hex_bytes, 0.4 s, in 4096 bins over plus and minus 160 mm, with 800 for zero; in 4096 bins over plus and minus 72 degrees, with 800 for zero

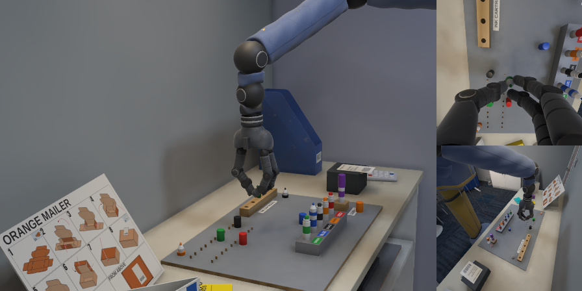R 90 473 1496, 4 100 -2, 89 -4 -46, 3, tips 0 -14 176, 15 16 178, -15 6 176. Base. Camera 603, -1 23 97, 100 3 0

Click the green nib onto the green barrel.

549CD06597F3812803FFF800800800800800800800800800800800800
